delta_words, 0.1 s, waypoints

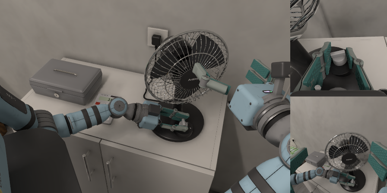R 162 315 432, -27 7 96, 95 20 25, 120. L 131 682 612, 95 32 2, -6 22 -97, 32. Camera 743, 0 68 74, 100 -1 0

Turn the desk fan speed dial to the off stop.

R right 1 L right 1 down 1 near 1 ccw 12 close 4
